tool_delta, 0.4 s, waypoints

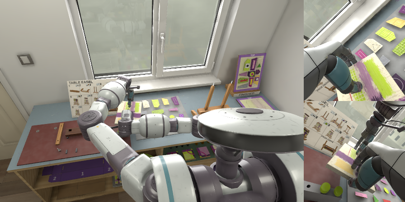R -157 972 868, 1 93 37, 0 -37 93, 31, tips 21 32 153, 30 83 155, 6 83 154. L -153 967 1065, -1 97 -23, -2 -23 -97, 60, tips 21 -17 153, 34 -98 155, 9 -98 154. Base. Camera 1112, 1 67 75, 100 -2 0

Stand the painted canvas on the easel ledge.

R498506501499500500485t503522494i500500500m500500501 L500504503499500500486t500500500i499511499m500512497 B501482495
